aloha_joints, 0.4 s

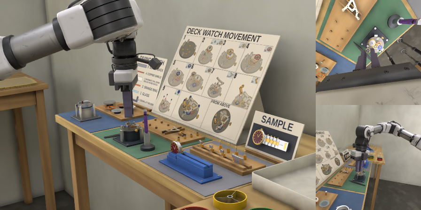R joints 28 109 -96 110 -74 78 101, 657 211 916, 1 0 -100, -36 -93 0, 14. Torso joints 609. Base. Camera 369 -1132 1281, 26 93 -25, 96 -28 -5
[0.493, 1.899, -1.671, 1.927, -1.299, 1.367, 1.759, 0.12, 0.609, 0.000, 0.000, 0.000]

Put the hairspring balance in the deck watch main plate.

[0.525, 1.903, -1.670, 1.997, -1.303, 1.352, 1.792, 0.07, 0.609, 0.000, 0.000, 0.000]
